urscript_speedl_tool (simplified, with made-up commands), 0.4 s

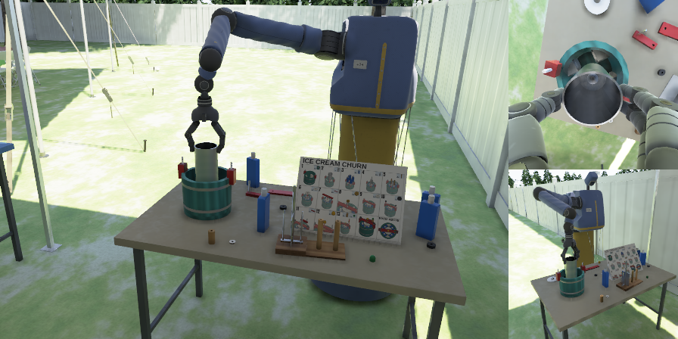R -192 534 1698, 1 100 1, 100 -1 -1, 87, tips 0 -57 177, 15 52 178, -15 52 178. Base. Camera 822, 0 35 94, 100 -1 0

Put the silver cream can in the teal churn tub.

speedl(in_tool([0.000, 0.001, 0.184, 0.00, 0.00, 0.00]), a=5)
rq_move(135)
set_thumb([0.000, 0.000, 0.000])
set_index([0.000, 0.000, 0.000])
set_middle([0.000, 0.000, 0.000])
set_base([0.000, 0.000, 0.000])
